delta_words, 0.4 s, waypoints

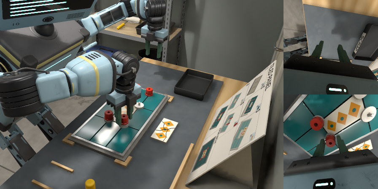R -38 601 752, 0 100 0, 73 0 68, 39. L 74 544 1158, 1 100 0, 86 -1 -51, 47. Base. Camera 666, 2 55 83, 100 -4 0

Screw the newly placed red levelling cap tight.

R right 0 ccw 56 L right 0 B500500500
